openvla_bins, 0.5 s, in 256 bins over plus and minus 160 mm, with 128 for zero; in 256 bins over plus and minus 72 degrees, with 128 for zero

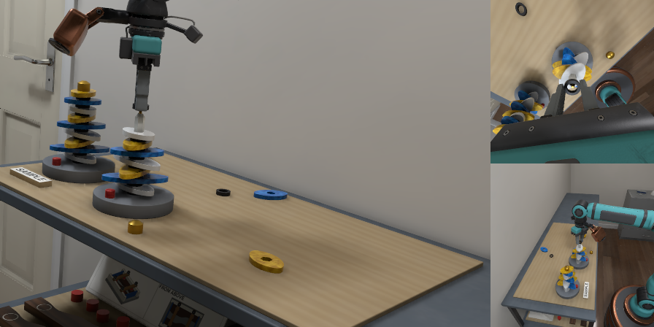R -189 -111 1282, -11 97 23, 19 25 -95, 29. Base. Camera 417, 11 -97 -23

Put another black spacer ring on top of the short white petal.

128 130 127 128 128 128 41 128 128 128
